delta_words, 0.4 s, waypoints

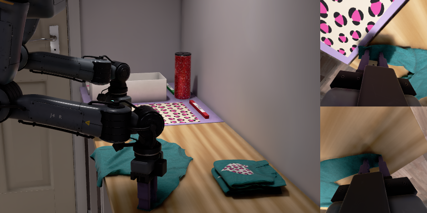R -28 580 1130, 1 100 0, -38 0 -92, 30. L -147 580 1692, -1 100 0, 70 0 -71, 27. Base. Camera 595, 0 28 96, 100 -1 0

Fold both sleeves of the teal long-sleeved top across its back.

R left 1 down 4 close 7 L left 1 down 2 tipaway 0 close 8 B500500500
